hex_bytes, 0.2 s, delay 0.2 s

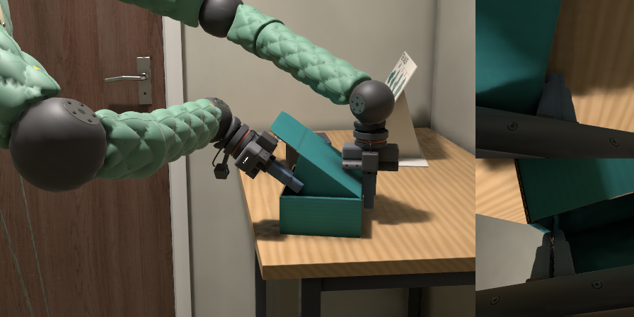R 107 372 1257, 79 59 -16, 23 -5 97, 2. L 263 436 1335, 0 100 0, 98 0 -19, 0. Base. Camera 471, 0 25 97, 100 2 0

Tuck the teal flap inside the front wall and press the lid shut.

8007FE806800800800D807FE806806800800800FFF800800800
